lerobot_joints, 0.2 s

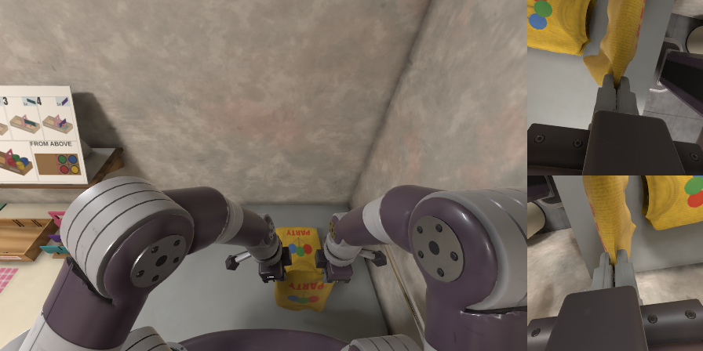R joints -5 -13 39 126 0 28 -85, 281 -169 1056, 0 0 -100, 100 0 0, 7. L joints -38 -7 43 111 30 25 -79, 284 -44 1058, 1 -28 -96, -100 0 -1, 6. Torso joints 795. Base. Camera 22 0 1675, 72 0 -69, 0 -100 0
{"right_j1.pos": -5.1, "right_j2.pos": -13.4, "right_j3.pos": 38.8, "right_j4.pos": 126.2, "right_j5.pos": 0.2, "right_j6.pos": 28.4, "right_j7.pos": -85.0, "right_grip.pos": 7, "left_j1.pos": -37.7, "left_j2.pos": -6.5, "left_j3.pos": 43.4, "left_j4.pos": 110.5, "left_j5.pos": 29.9, "left_j6.pos": 25.1, "left_j7.pos": -78.6, "left_grip.pos": 6, "t1.pos": 794.9, "forward.pos": 0.0, "left.pos": 0.0, "turn_left.pos": 0.0}

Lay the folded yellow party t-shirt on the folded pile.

{"right_j1.pos": -2.3, "right_j2.pos": -12.0, "right_j3.pos": 41.0, "right_j4.pos": 126.4, "right_j5.pos": -2.0, "right_j6.pos": 25.1, "right_j7.pos": -85.8, "right_grip.pos": 5, "left_j1.pos": -39.7, "left_j2.pos": -4.6, "left_j3.pos": 46.1, "left_j4.pos": 108.3, "left_j5.pos": 35.0, "left_j6.pos": 22.3, "left_j7.pos": -81.9, "left_grip.pos": 5, "t1.pos": 794.2, "forward.pos": 0.0, "left.pos": 0.0, "turn_left.pos": 0.0}
